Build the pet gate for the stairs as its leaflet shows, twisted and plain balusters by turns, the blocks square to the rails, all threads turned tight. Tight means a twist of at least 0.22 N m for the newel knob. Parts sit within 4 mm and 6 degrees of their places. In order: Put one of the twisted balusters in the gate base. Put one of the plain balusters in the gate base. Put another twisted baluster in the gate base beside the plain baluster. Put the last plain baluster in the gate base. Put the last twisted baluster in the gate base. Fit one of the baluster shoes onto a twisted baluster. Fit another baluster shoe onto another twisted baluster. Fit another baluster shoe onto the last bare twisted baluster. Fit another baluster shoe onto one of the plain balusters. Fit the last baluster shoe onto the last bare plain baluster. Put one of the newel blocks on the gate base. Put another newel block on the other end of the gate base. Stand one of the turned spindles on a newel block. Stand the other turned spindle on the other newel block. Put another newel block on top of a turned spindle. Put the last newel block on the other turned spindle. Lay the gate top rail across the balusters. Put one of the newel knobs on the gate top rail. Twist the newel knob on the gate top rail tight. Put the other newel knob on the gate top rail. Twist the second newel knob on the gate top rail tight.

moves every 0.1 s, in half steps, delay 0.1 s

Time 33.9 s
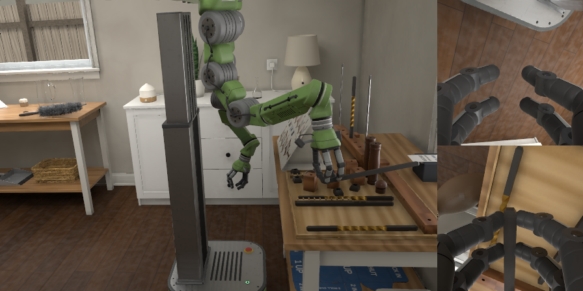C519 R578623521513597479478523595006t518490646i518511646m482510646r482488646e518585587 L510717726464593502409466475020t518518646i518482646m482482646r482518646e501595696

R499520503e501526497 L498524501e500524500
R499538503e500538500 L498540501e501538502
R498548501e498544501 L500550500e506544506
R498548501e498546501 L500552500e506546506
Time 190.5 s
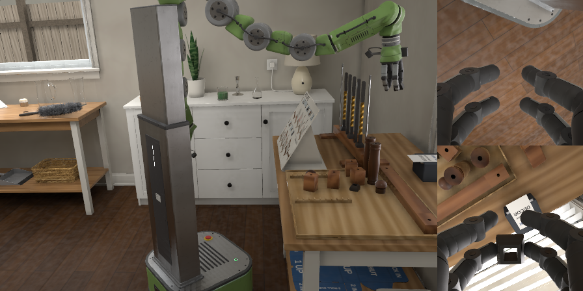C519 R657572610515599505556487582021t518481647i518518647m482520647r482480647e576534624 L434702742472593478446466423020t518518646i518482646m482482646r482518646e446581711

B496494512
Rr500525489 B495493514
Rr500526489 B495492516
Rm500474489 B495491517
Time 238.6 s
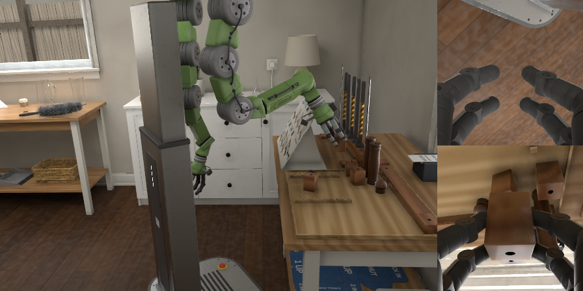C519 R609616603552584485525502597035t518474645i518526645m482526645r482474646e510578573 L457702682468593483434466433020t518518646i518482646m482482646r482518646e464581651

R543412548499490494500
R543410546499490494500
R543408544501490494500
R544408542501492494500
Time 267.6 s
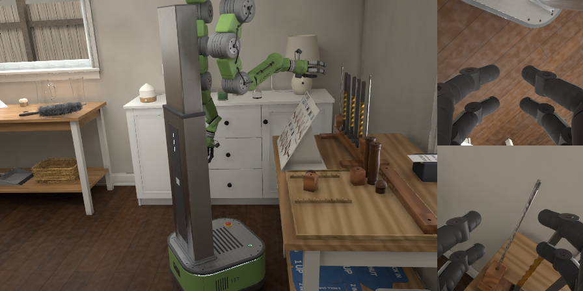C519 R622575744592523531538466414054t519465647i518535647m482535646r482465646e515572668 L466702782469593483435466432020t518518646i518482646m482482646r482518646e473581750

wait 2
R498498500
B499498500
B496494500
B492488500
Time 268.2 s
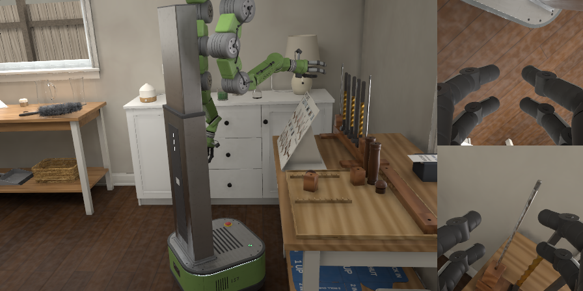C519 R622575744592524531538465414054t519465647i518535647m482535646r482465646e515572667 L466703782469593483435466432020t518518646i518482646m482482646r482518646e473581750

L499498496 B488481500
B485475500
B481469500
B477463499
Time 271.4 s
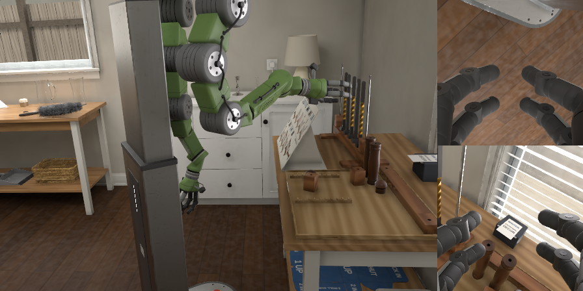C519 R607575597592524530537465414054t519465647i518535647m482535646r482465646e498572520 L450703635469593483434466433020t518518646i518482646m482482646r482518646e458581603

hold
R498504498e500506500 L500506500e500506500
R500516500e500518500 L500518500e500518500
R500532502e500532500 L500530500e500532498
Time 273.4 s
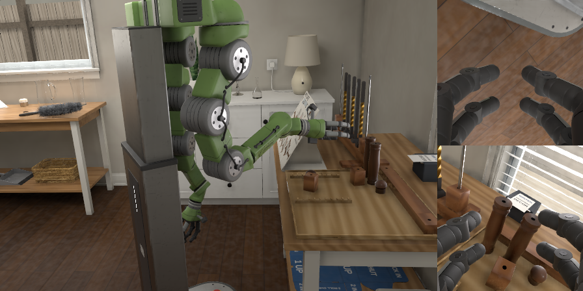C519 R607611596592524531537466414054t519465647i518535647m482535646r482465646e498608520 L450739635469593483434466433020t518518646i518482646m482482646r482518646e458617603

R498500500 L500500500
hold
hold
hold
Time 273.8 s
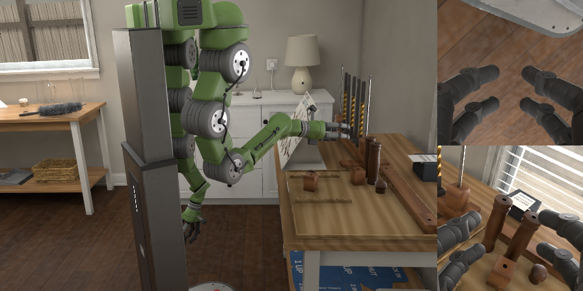C519 R607612596592524530537466414054t519465647i518535647m482535646r482465646e498609520 L450739635469593483434466433020t518518646i518482646m482482646r482518646e458618603

R505504497504502501500
R512508492508504502500
R525516487513506505500
R535524483519508508500
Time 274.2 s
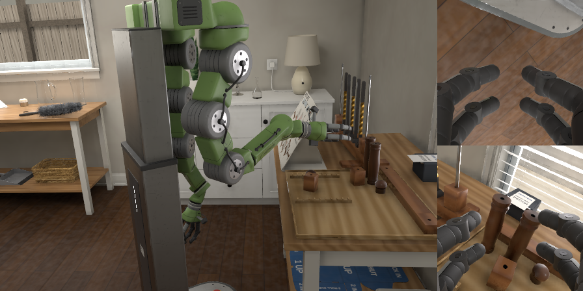C519 R609613595593524530536469412054t519465647i518535647m482535646r482465646e499609520 L450739635469593483434466433020t518518646i518482646m482482646r482518646e458618603

R543532481524512510500
R548534478528514510500
R546534479526512510500
R539530482523510507500
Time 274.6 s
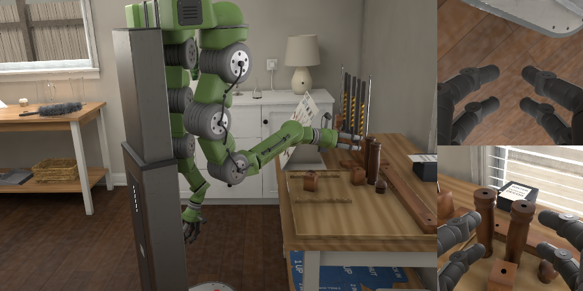C519 R618620591593525526530489405054t519465647i518535647m482535646r482465646e501611524 L450739635469593483434466433020t518518646i518482646m482482646r482518646e458618603

R526520485515508505500
R514512491509504504500
R507504495
R502500498502500500500
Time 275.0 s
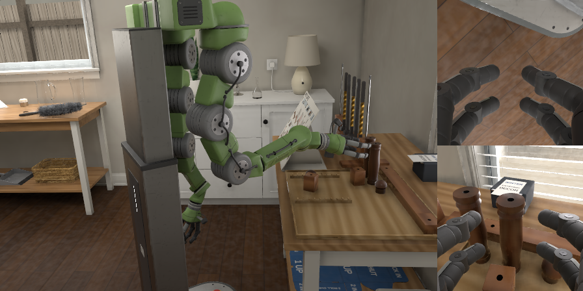C519 R624624589593526525526500403054t519465647i518535647m482535646r482465646e504612526 L450739635469593483434466433020t518518646i518482646m482482646r482518646e458618603

R498498500
hold
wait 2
R506500501
R514504503
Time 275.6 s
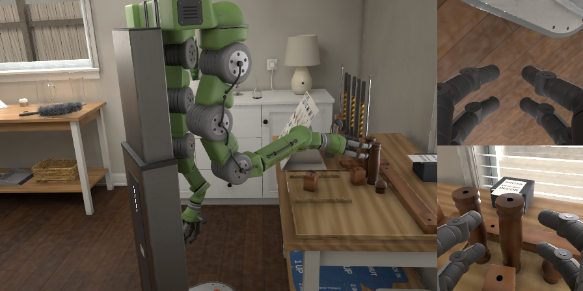C519 R624624588593526525526500403054t519465647i518535647m482535646r482465646e504612526 L450739635469593483434466433020t518518646i518482646m482482646r482518646e458618603

R525508508
R535510510
R541510509
R541510509
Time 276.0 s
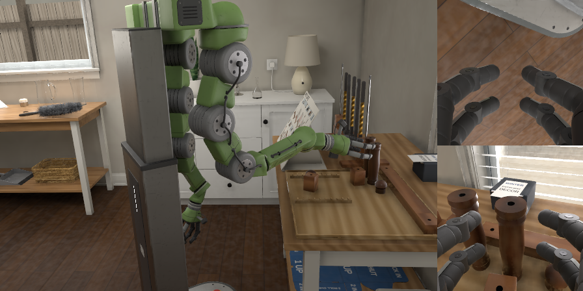C519 R629625590593526525526500403054t519465647i518535647m482535646r482465646e508612529 L450739635469593483434466433020t518518646i518482646m482482646r482518646e458618603

R533508507
R523506505
R512504503
R506502501
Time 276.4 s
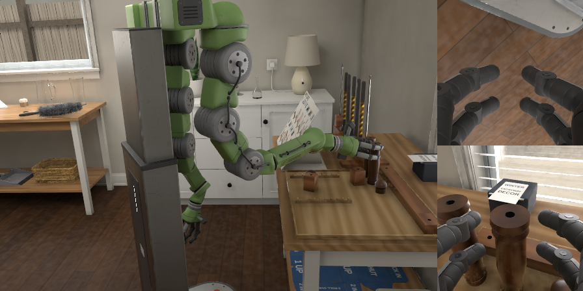C519 R636627592593526525526500403054t519465647i518535647m482535646r482465646e514611533 L451739635469593483434466433020t518518646i518482646m482482646r482518646e458618603

hold
hold
hold
Rt500506500i500494500m500495501r500505501
Rt500512500i500488500m500489501r500511501
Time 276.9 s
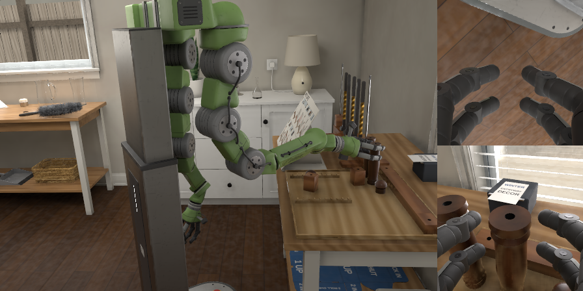C519 R637628592593526525526500403054t519465647i518535647m482535646r482465646e515611533 L450739635469593483434466433020t518518646i518482646m482482646r482518646e458618603

Rt500512500i500488500m500488500r500512500
Rt500504499i500494499m500494499r500506499
Rt500514495i500480493m500480493r500520493
Rt500523490i500467485m500468486r500532486
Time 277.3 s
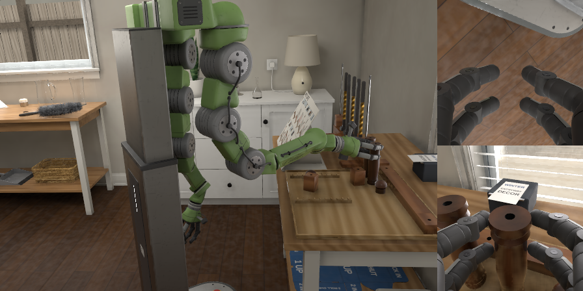C519 R637628592593526525526500403034t519475647i518525647m482526647r482474647e515611533 L450739635469593483434466433020t518518646i518482646m482482646r482518646e458618603

Rt500530487i500459479m500460480r500541479
Rt500530486i500459478m500459479r500541478
R498494500r500541478
R498490500t500528487i500460479r500540479
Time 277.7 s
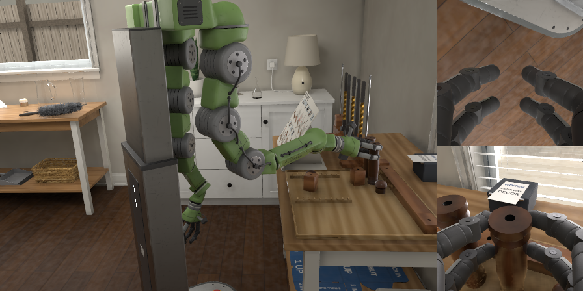C519 R637628592593526525526500403029t519478646i518523646m482524645r482477646e515611533 L450739635469593483434466433020t518518646i518482646m482482646r482518646e458618603

R500478500m500461480
R500464500i500461480m500461481r500539480
R500448500498502498500
R502436500499502496500t499527488i500462481m500462482
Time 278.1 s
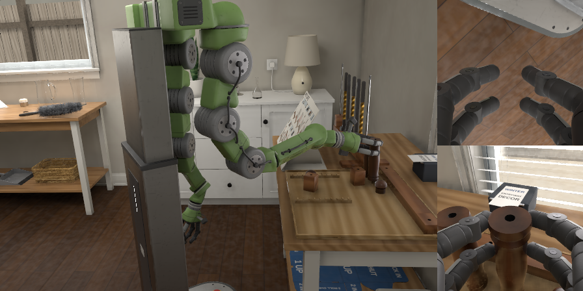C519 R637623592593526525526500403029t519478646i518523646m482524645r482476646e515610533 L450739635469593483434466433020t518518646i518482646m482482646r482518646e458618603

R508422502497502493500
R513410505495504493500r500538481
R518402512495504493500
R520400519494502492500
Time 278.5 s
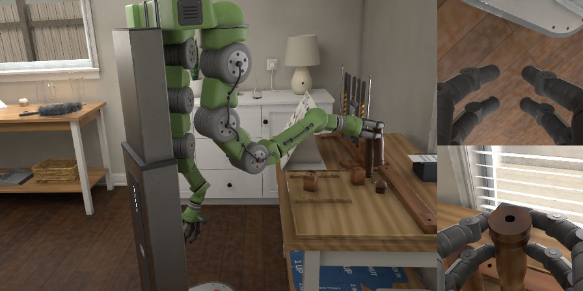C519 R640606593595523522524496403029t518478646i518523646m482524646r482477646e518608536 L450739635469593483434466433020t518518646i518482646m482482646r482518646e458618603

R523400528492498492500
R522404538494496492500
R521404544495496493500
R521408546495494493500t500526488i500463482m500463482r500537481
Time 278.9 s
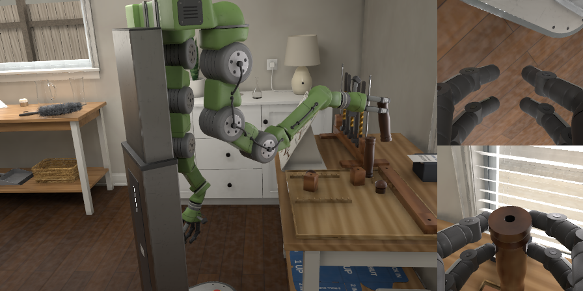C519 R645585600596519522524490404029t518478646i518523646m482524646r482477646e526602542 L451739635469593483434466433020t518518646i518482646m482482646r482518646e458618603

R518406547496492491500
R516406549497492493500
R511406550501492494500
R510404547503492497500
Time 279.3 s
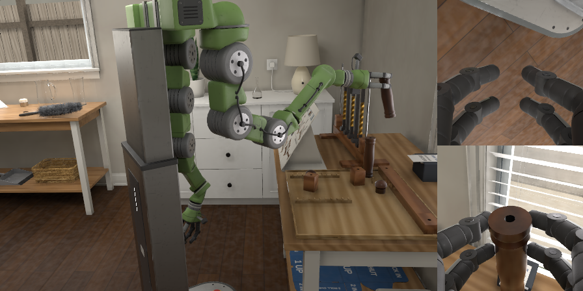C519 R649565611595515526528486405029t518478646i518523646m482524646r482477646e535593551 L450739635469593483434466433020t518518646i518482646m482482646r482518646e458618603

R508404549502492498500t500527488i500462481m500462482r500538481
R505406550502492500500
R500408553503490503500
R498410555505490507500
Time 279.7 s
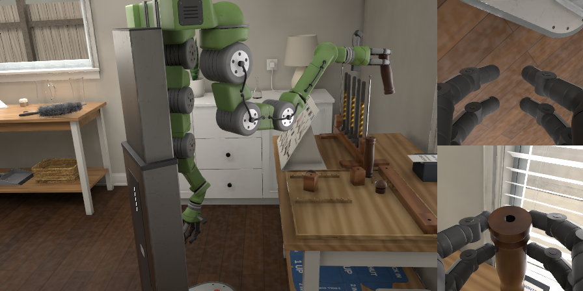C519 R651546622594514532534488407029t519478646i518523646m482524646r482477646e543582559 L450739635469593483434466433020t518518646i518482646m482482646r482518646e458618603

R493414560503488513500
R488422565504488517500
R486440561503488521500
R488464553501488523500
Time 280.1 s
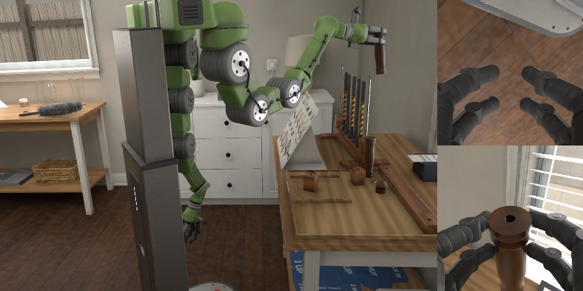C519 R650529636589522540542494409029t519478646i518523646m482524646r482477646e549566569 L450739635469593483434466433020t518518646i518482646m482482646r482518646e458618603

R490488537500492518500t500526488i500463481m500463482
R494508519499496512500
R497518505500498508500
R498514500
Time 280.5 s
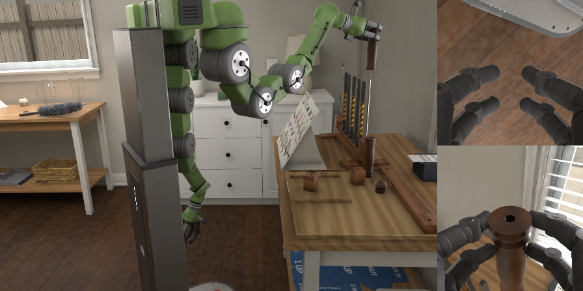C519 R648528644584533544547499412029t519478645i518523646m482524646r482477646e552555573 L450739635469593483434466433020t518518646i518482646m482482646r482518646e458618603

R498506498500498500500
hold
hold
hold
hold
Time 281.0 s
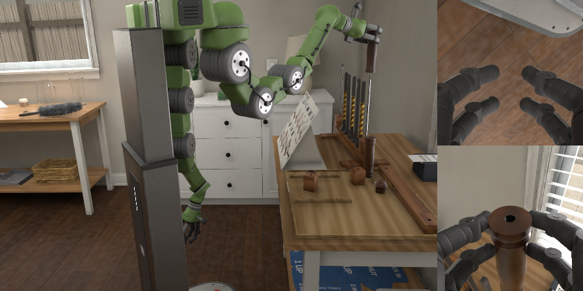C519 R648530644583533545547500412029t519478645i518523646m482524646r482477646e552556573 L450739635469593483434466433020t518518646i518482646m482482646r482518646e458618603

hold
R497498495
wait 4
R498500498
R497504497
R497508495
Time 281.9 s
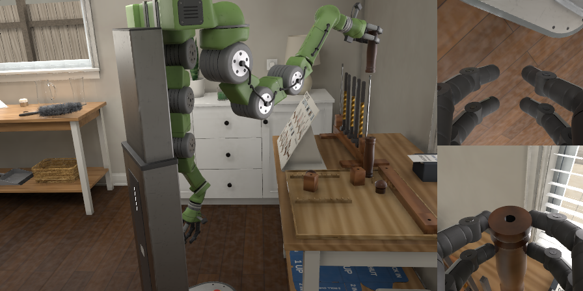C519 R648530644583533545547500412029t519478645i518523646m482524646r482477646e552556573 L450739635469593483434466433020t518518646i518482646m482482646r482518646e458618603

R495508495502500498500
R497508495
R497510497
R498508498
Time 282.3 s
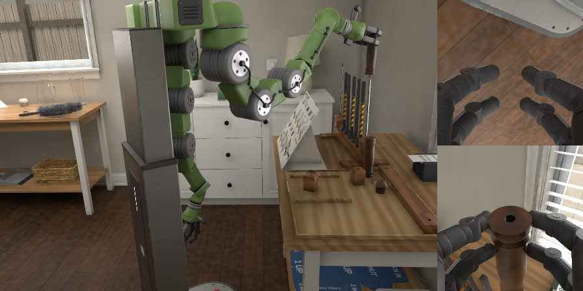C519 R648532643583533545547500412029t519478645i518523646m482524646r482477646e551558572 L450739635469593483434466433020t518518646i518482646m482482646r482518646e458618603

R498510498
R498510498
R497506497
R497502497
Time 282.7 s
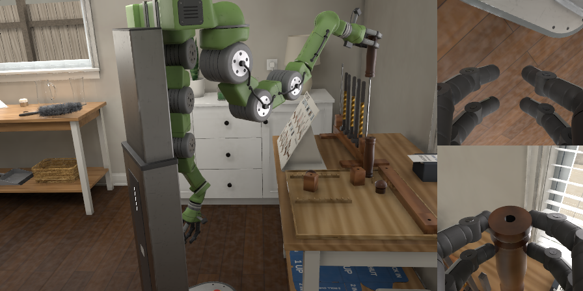C519 R648535643583533545547500412029t519478645i518523646m482524646r482477646e551560572 L450739635469593483434466433020t518518646i518482646m482482646r482518646e458618603

hold
hold
hold
R498506498
R498520498
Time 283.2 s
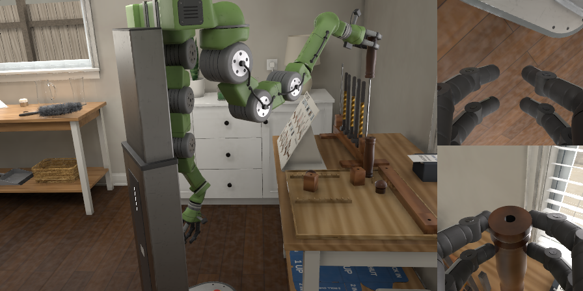C519 R648535643583533545547500412029t519478645i518523646m482524646r482477646e551560572 L450739635469593483434466433020t518518646i518482646m482482646r482518646e458618603

R498544498
R498564498
R502600500i500462481m500462482r500539480
R502590498500502498500
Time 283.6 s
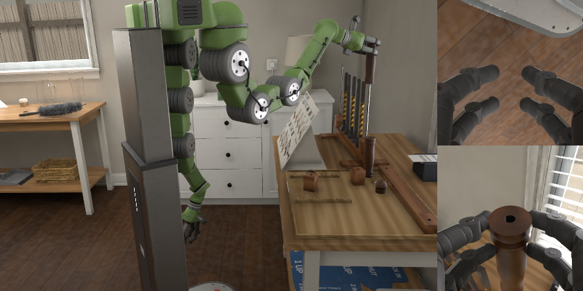C519 R647544643583533545548500412029t519478645i518523645m482524646r482477646e549566570 L450739635469593483434466433020t518518646i518482646m482482646r482518646e458618603

R500596498
R498594498
R498594498i500463482r500537481
R498594498
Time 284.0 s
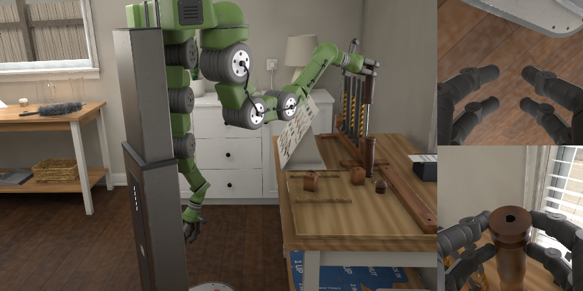C519 R648564643583533544547500412029t519478645i518523646m482524646r482477646e546577567 L450739635469593483434466433020t518518646i518482646m482482646r482518646e458618603

R500596500
R500596500
R500586500
R498578498
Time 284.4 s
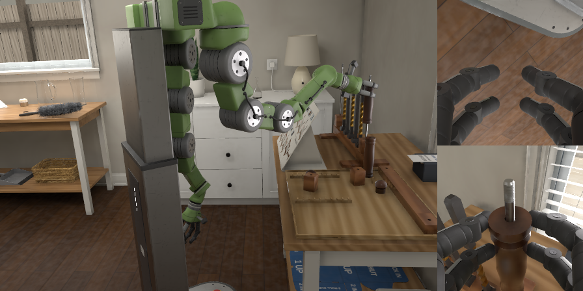C519 R648585643584533544547500412029t519478645i518523646m482524646r482477646e543586564 L450739635469593483434466433020t518518646i518482646m482482646r482518646e458618603

R498556498
R500540498
R500520498
R498508498500500498500
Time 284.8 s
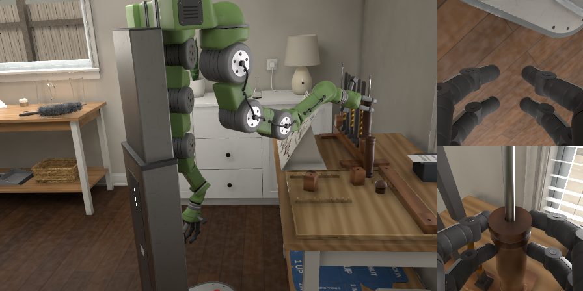C519 R648598643584533544547500412029t519478645i518523646m482524646r482477646e541590563 L450739635469593483434466433020t518518646i518482646m482482646r482518646e458618603

R498500498
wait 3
R500498500
hold
R500496500
hold
hold
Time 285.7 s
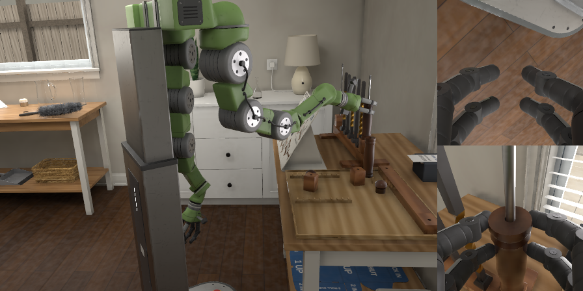C519 R648600644584533544547500412029t519478645i518523646m482524645r482477645e541591563 L450739635469593483434466433020t518518646i518482646m482482646r482518646e458618603

Rt499514495i500480493m500480493r500520493
Rt500501500i500499500m500499500r500501500
Rt500499500i500501500m500501500r500499500
Rt500499500i500501500m500501500r500499500
Rt500498500i500501500m500501500r500499500
R500498498t500498500i500502500m500502500r500498500
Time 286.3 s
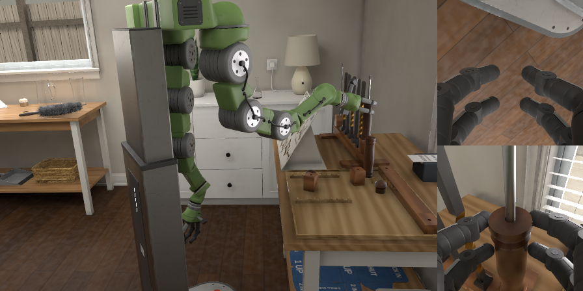C519 R648599644584532544547500412033t519476646i518525646m482526646r482475646e541591563 L450739635469593483434466433020t518518646i518482646m482482646r482518646e458618603

Rt500491500i500509500m500508500r500491500
Rt500491500i500509500m500510500r500489500
Rm500507500r500493500
Rt500497500
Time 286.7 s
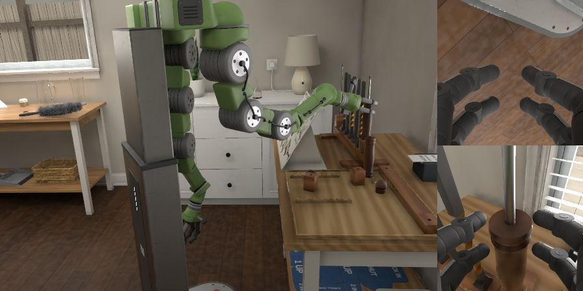C519 R649599644584532544547500412047t519468646i518532646m482532646r482468646e541591563 L450739635469593483434466433020t518518646i518482646m482482646r482518646e458618603

Rt500498501m500500501
hold
R495498497
R489494493r500500501
R478490487
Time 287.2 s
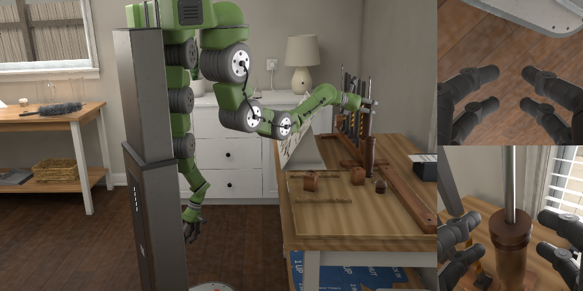C519 R648599643584532544547500412054t519465647i518535646m482535647r482465646e541591562 L450739635469593483434466433020t518518646i518482646m482482646r482518646e458618603

R466484480
R455482472
R447482463500504498500
R445494451503508497500
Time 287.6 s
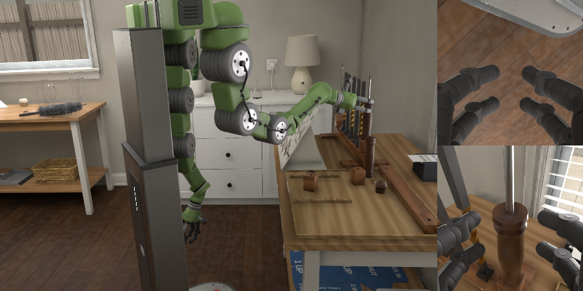C519 R642597640584532544547500412054t519465647i518535646m482535647r482465647e536594559 L450739635469593483434466433020t518518646i518482646m482482646r482518646e458618603

R452510438503514495500
R458532431501518494500
R465552427501520494500
R470570426501520496500
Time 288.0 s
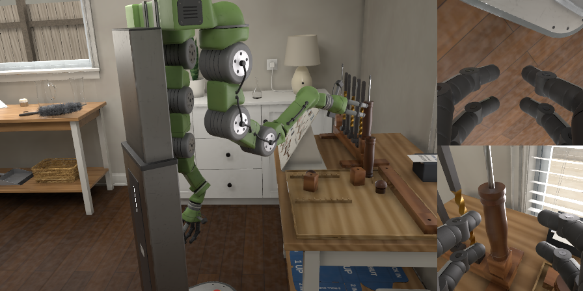C519 R631598628588529537539500408054t519465647i518535646m482535647r482465647e526601550 L450739635469593483434466433020t518518646i518482646m482482646r482518646e458618603

R475578429501516496500
R479580436501512496500
R488574444500508498500
R493556457500506498500
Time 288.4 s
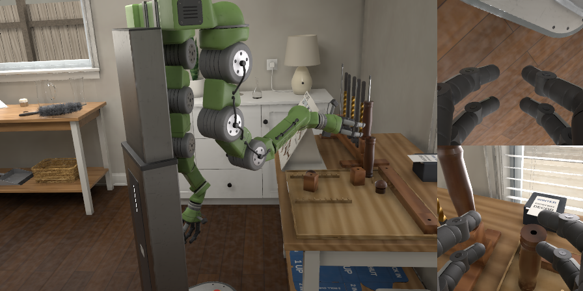C519 R626614613593526527528500404054t519465647i518535646m482535647r482465647e516608540 L450739635469593483434466433020t518518646i518482646m482482646r482518646e458618603

R496538472500504500500
R499520485
R499508494
hold
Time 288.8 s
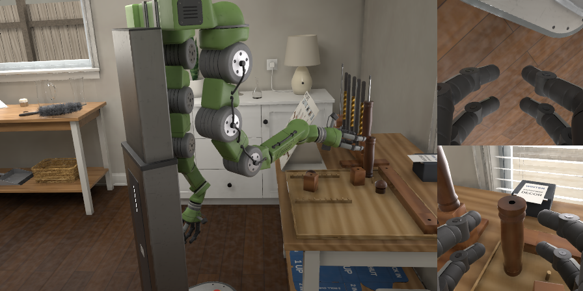C519 R625623606593526525526500403054t519465647i518535646m482535647r482465647e513610536 L450739635469593483434466433020t518518646i518482646m482482646r482518646e458618603

hold
hold
R504500499
R512504501
R524508503
